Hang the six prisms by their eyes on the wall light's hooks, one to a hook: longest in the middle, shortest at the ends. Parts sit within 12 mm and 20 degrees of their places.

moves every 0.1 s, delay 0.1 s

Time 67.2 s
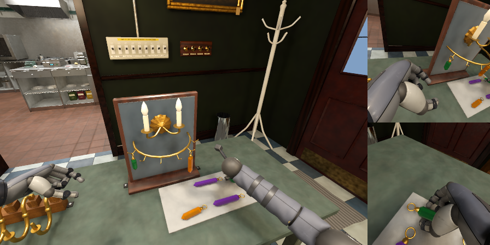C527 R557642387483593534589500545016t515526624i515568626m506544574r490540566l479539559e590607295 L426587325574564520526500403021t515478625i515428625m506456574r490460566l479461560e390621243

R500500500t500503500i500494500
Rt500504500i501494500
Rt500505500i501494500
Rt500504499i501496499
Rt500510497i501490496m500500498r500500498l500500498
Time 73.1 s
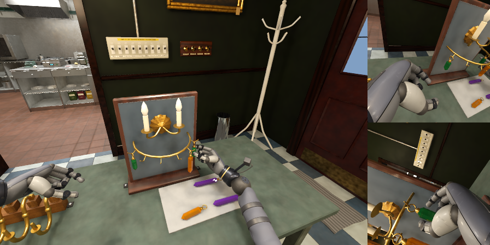C527 R513601385407463502503500600020t516522625i515570626m506544567r490541559l478541554e564629281 L426587325574564520526500403021t515478625i515428625m506456574r490460566l479461560e390621243

R507500500m500500505r500500502l500500503
R518500499r500500502l501500502
R530502497500499496500m500500502r500500502
R538504494501498490500m500500502r500500502
R539508489503497480500r500500502l500500501
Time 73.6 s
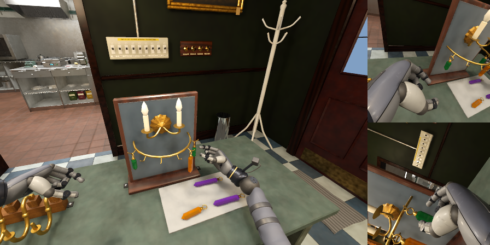C527 R522602384406467502502500600021t515522625i515571626m506543573r490540563l479539558e569629280 L426587325574564520526500403021t515478625i515428625m506456574r490460566l479461560e390621243

R535513484505495470500r500500502l500500501
R529517481505493465500r500500502l500500501
R524519479505493463500e551476494
R520520478505493463500
R518521478505493463500
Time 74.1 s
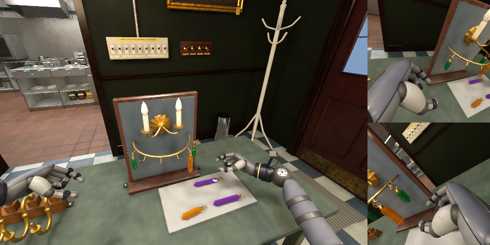C527 R540615372406534490487494599020t515522625i515571626m507543574r490540566l478539559e600617276 L426587325574564520526500403021t515478625i515428625m506456574r490460566l479461560e390621243

R516521478505493464500
R514521479505492466500
R511519481504493470500
R509517484503494475500
R506513488503496482500
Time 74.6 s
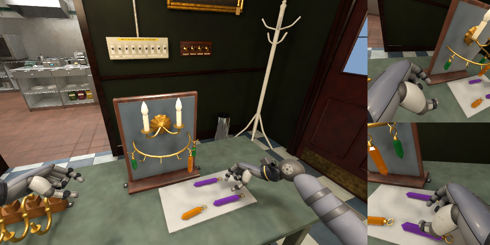C527 R548627362441579485473498596020t515522625i515571626m507543574r490540566l478539559e612608274 L426587325574564520526500403021t515478625i515428625m506456574r490460566l479461560e390621243

R504508492502497488500
R503504495501498493500
hold
R500501499500500499500
hold
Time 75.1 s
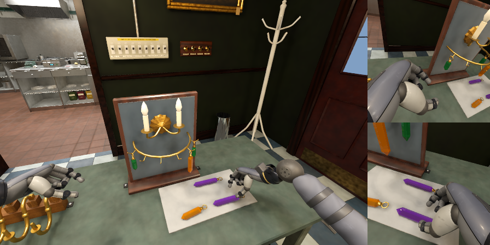C527 R551630359455588486469500595020t515522625i515571626m507543574r490540566l478539559e615605273 L426587325574564520526500403021t515478625i515428625m506456574r490460566l479461560e390620243

hold
R498502500
R496506499500501500500
R495512498
R496516498500501500500
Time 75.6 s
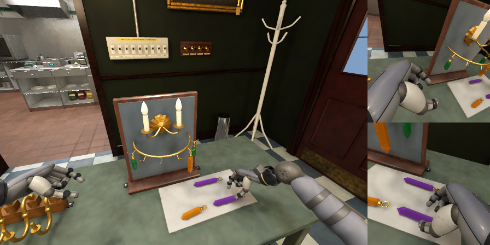C527 R549633358455588486470500595020t515522625i515571626m507543574r490540566l478539559e614606272 L426587325574564520526500403021t515478625i515428625m506456574r490460566l479461560e390620243

R498517499
R500515500
R500513500
R500511500
R500508500
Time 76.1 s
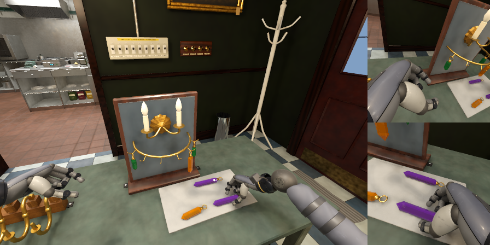C527 R549641358455588486471500596020t515522625i515571626m507543574r490540566l478539559e613608271 L426587325574564520526500403021t515478625i515428625m506456574r490460566l479461560e390620243

R500505500
hold
R500502500
hold
Rt499501500
Rt499502500i500499500
Rt499506500i499494500
R500500500
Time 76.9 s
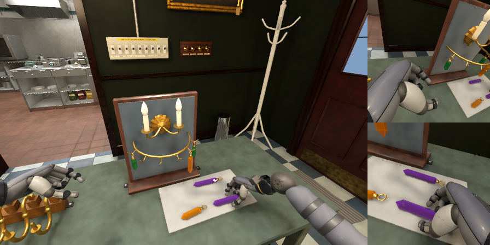C527 R549642359455588486471500596019t516522625i515570626m507543574r490540566l478539559e612609271 L426587326574564520526500403021t515478625i515428625m506456574r490460566l479461560e390621243

Rt499507500i500494500
Rt500506500i501493500
Rt500506500i501493500
Rt499506500i500495500
Rt500506498i501495498
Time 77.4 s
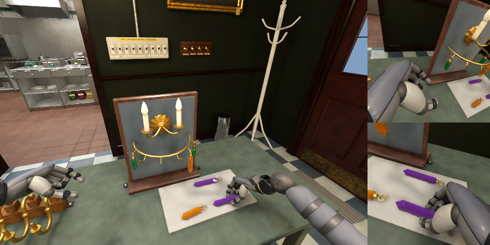C527 R549642359455588486471500596010t516529625i515563626m507543574r490540566l478539559e612609271 L426587326574564520526500403021t515478625i515428625m506456574r490460566l479461560e390621243

Rt500511496i502489496m500500497r500500498l501500498
Rt501517494i503484494r500500497
Rt500513496i501488496m500500497l501500497
Rt500508498i501493498m500500497r500500497
R500493500m500500497r500500497l500500498
R500483500m500500497l500500498
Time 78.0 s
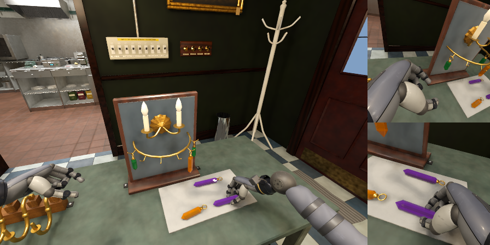C527 R549642358455588486471500596008t516530624i515562626m507544571r490540563l479539556e612609271 L426587325574564520526500403021t515478625i515428625m506456574r490460566l479461560e390620243

R497472499503498499500i501492498m500500497r500500497l500501498
R492465496508495497500
R483465492515490493500t501510498i501490497m500500497r500501497l501501498
R474469489523485489500t501511497i501488496m500500497l500501498
R467474487527482487500t501513497i502487496m500500497r500501498
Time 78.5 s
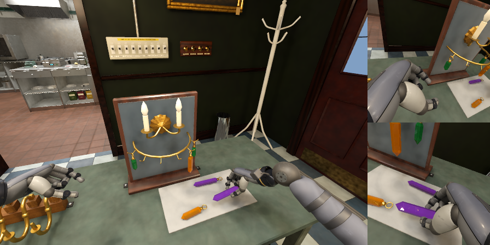C527 R545628357462592494463490592008t515530624i515562626m507544567r490540559l479541554e615605272 L426587325574564520526500403021t515478625i515428625m506456574r490460566l479461560e390620243

R464478486527482486500t501514496i502486496m500501498l500501498
R462481486526482485500t502516495i503485495m500501498r500501499
R459483486526482484500t502517495i503484494
R457484486526482483500r500501499
R455484486525482483500r499501499
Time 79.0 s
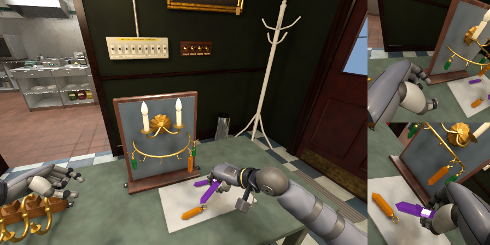C527 R526616351484593534428466561008t515530624i516561626m507545563r490542557l478542551e611606276 L426587325574564520526500403021t515478625i515428625m506456574r490460566l479461560e390620243

R453484486525482483500
R452485487525482482500
R452485488524483482500
R452485488523484482500
R457487489520486484500
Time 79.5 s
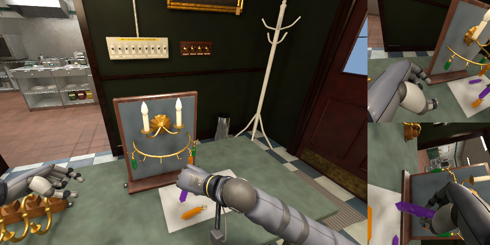C527 R500607345495570571404477517008t516530624i516561625m507545563r490542556l478542551e596609289 L426587325574564520526500403021t515478625i515428625m506456574r490460566l479461560e390620243

R465489492517489487500
R474492494512492490500
R482495495508494493500
R490497497505496497500
hold
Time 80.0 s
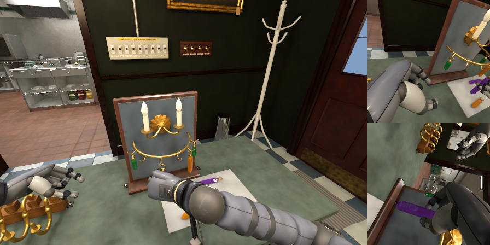C527 R482600342494548587400499494008t516530624i516561625m507545563r490542556l478542551e582606300 L426587325574564520526500403021t515478625i515428625m506456574r490460566l479461560e390620243

R500499500500500500500
hold
hold
R500500504
R501501511
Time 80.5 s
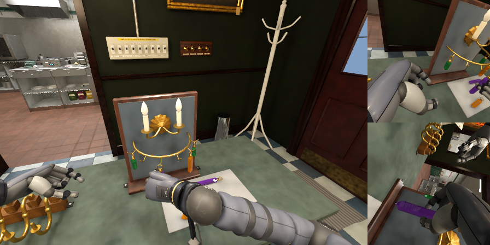C527 R481600341493547588400500492008t516530624i516561625m507545563r489542556l478542551e582606300 L426587325574564520526500403021t515478625i515428625m506456574r490460566l479461560e390620243

R501502515
R500503513
R499504511
R499506510
R499508509
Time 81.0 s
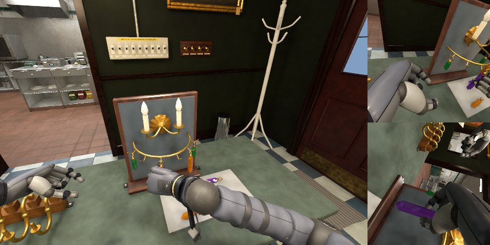C527 R481602348493547588400500493008t516530624i516561625m507545563r490542556l478542551e582605300 L426587325574564520526500403021t515478625i515428625m506456574r490460566l479461560e390620243

R500508507t503517495r500501500
R500506505
R500504502
R500502501
hold
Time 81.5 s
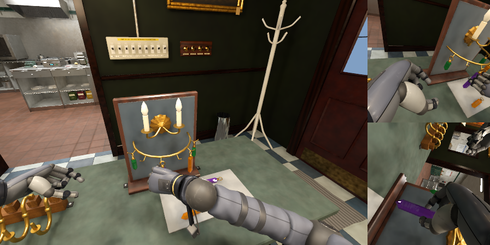C527 R481605352493547588400500492008t517530625i516561625m507545563r490543556l478542551e582606300 L426587325574564520526500403021t515478625i515428625m506456574r490460566l479461560e390620243

hold
Rt501516495i502485495
R499500499t500508498i500493498
R498501499t500499500i500501500
Rt500498500i500501500
R499500500t500497500i500502500
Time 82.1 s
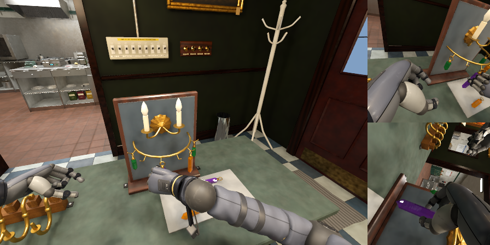C527 R481606352493547588400500493010t517529625i515563626m507545563r490543556l478542551e582606300 L426587325574564520526500403021t515478625i515428625m506456574r490460566l479461560e390620243

Rt500496500i500503500
Rt499493500i500508500m500499503r500499502l500499502
Rt499495500m500499506r500498504l500499503
Rt499498500m499500507r500498507l501498506
Rt499500500m499500506l500499504
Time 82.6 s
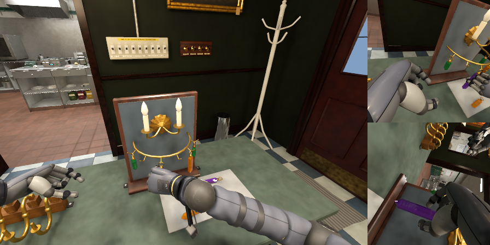C527 R480606352493547588400500493020t516522625i516570626m507544566r490542558l478541552e582606300 L426587325574564520526500403021t515478625i515428625m506456574r490460566l479461560e390620243

Rm500500506l500500503
R501500493i499500500m500500502r500500502l500500502
R502500482m500500502r500500502
R504501473496502502500m500500501
R508503469491506505500r500500502l501500501
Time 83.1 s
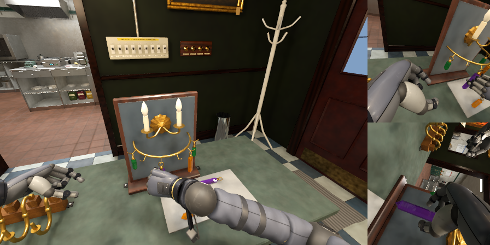C527 R481606348493547588400500492021t516522625i515572626m506544572r490541564l478540558e582607299 L426587325574564520526500403021t515478625i515428625m506456574r490460566l479461560e390620243

R512506475485511509500m500500501
R516510487477516512500
R518513496473519514500l500499501
R519514502473520515500
R521515506473520515500
